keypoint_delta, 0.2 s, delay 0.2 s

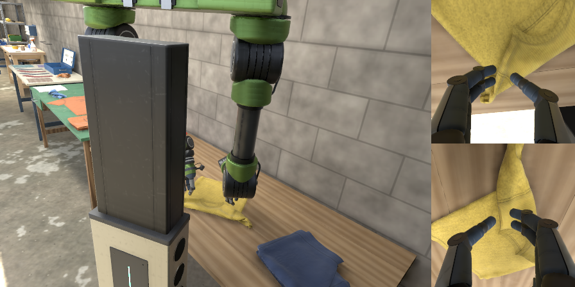R 144 779 1135, 0 100 0, -65 0 -76, 24, tips 0 -21 145, 12 20 147, -12 20 147. L -83 780 1198, 0 100 0, 47 0 -89, 24, tips 0 21 146, 12 -20 146, -12 -20 146. Base. Camera 850, 3 39 92, 100 -7 0

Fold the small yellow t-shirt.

R493516508502501503497501496t500500500i500500500m500500500 L513515501495500492506500506t500500499i500500500m500500500 B500500500
